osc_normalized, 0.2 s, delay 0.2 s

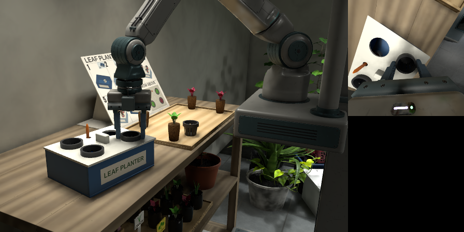R 402 418 99, 0 0 -100, -90 -43 0, 56. Base. Camera -67 1150 404, 40 -87 -28, -91 -42 1

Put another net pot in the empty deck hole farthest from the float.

[0.001, 0.002, 0.004, 0.000, 0.000, 0.000, -0.25, 0.000, 0.000, 0.000]
